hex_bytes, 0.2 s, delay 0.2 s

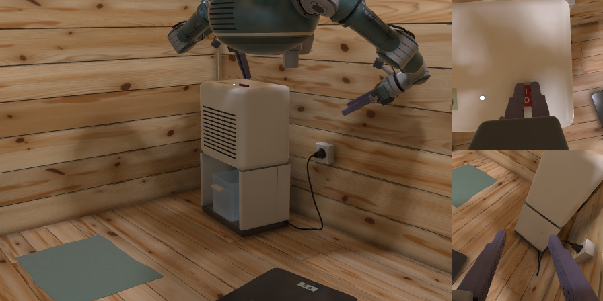R 379 256 1568, -71 51 48, 44 -20 87, 56. L 74 182 1881, 29 94 15, 53 -3 -85, 8. Camera 782, 0 24 97, 100 1 0

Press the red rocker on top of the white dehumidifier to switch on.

8008008008008008004CA82D8056E87FF8097FF60C
